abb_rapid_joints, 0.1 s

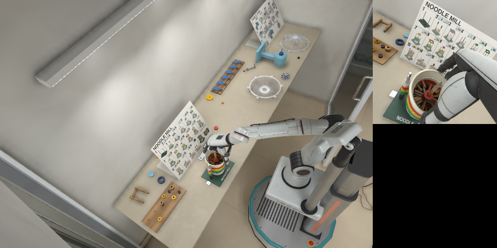R joints -24 -18 122 -28 47 29, 504 193 171, 1 17 -99, 100 -8 0, 93, tips 21 -12 176, 21 141 178, 9 63 91, -14 60 81, -31 59 73. Torso joints 407. Base. Camera 88 814 1527, 41 -44 -80, -85 -50 -16
MoveAbsJ [-24.3,-18.1,122.1,-27.6,46.6,28.8], vmax, fine, tool0;
g_MoveTo 93.3;
Set_thumb [21.2,-12.3,176.1];
Set_index [21.2,141.3,178.0];
Set_middle [9.0,63.3,90.7];
Set_ring [-14.1,60.5,81.0];
Set_little [-31.3,58.9,73.4];
Set_torso [407.5];
Set_base [0.0,0.0,0.0];

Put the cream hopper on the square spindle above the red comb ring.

g_MoveTo 99.4;
Set_thumb [21.3,-16.2,175.5];
Set_index [21.3,147.8,176.6];
Set_middle [9.0,61.4,101.5];
Set_ring [-14.1,58.2,87.6];
Set_little [-30.8,56.6,79.0];
